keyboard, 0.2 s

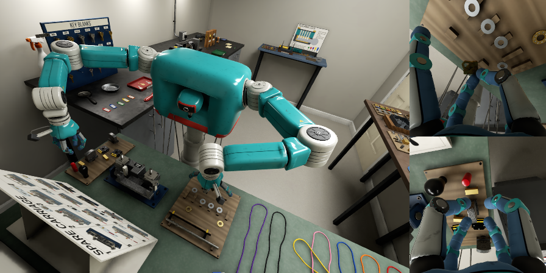R -436 556 518, 1 100 0, -19 0 98, 30, tips 0 -22 123, 22 0 123, 0 22 123, -22 0 123. L 97 570 407, 14 95 29, -39 32 -86, 0, tips 0 6 123, 80 0 120, 0 -6 122, -79 0 120. Base. Camera 661, 9 64 76, 99 -14 0

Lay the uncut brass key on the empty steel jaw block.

L> a51 r17 w8 k2 j2
